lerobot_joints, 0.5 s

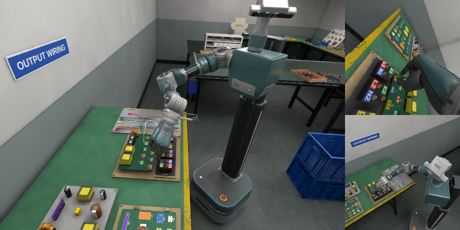R joints 64 27 -70 95 37 -64 17, 631 16 882, 29 -18 -94, 71 70 9, 0, tips 15 37 124, 16 57 125, 6 45 63, -10 43 56, -22 42 51. Torso joints 653. Base. Camera 942 457 1425, -55 -64 -54, -78 62 5
{"j1.pos": 63.6, "j2.pos": 27.0, "j3.pos": -69.7, "j4.pos": 95.1, "j5.pos": 36.8, "j6.pos": -64.0, "j7.pos": 16.7, "grip.pos": 0, "thumb_x.pos": 15.1, "thumb_y.pos": 36.6, "thumb_z.pos": 124.1, "index_x.pos": 16.0, "index_y.pos": 56.9, "index_z.pos": 124.9, "middle_x.pos": 6.4, "middle_y.pos": 44.9, "middle_z.pos": 62.7, "ring_x.pos": -10.1, "ring_y.pos": 43.3, "ring_z.pos": 55.8, "little_x.pos": -22.0, "little_y.pos": 42.1, "little_z.pos": 50.7, "t1.pos": 652.6, "forward.pos": 0.0, "left.pos": 0.0, "turn_left.pos": 0.0}

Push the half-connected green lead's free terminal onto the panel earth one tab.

{"j1.pos": 62.9, "j2.pos": 26.8, "j3.pos": -70.0, "j4.pos": 95.5, "j5.pos": 35.8, "j6.pos": -64.0, "j7.pos": 17.4, "grip.pos": 0, "thumb_x.pos": 16.2, "thumb_y.pos": 48.1, "thumb_z.pos": 120.1, "index_x.pos": 18.0, "index_y.pos": 45.3, "index_z.pos": 120.5, "middle_x.pos": 6.3, "middle_y.pos": 45.0, "middle_z.pos": 63.2, "ring_x.pos": -10.4, "ring_y.pos": 42.7, "ring_z.pos": 56.0, "little_x.pos": -21.5, "little_y.pos": 41.7, "little_z.pos": 51.1, "t1.pos": 652.6, "forward.pos": 0.0, "left.pos": 0.1, "turn_left.pos": 0.0}
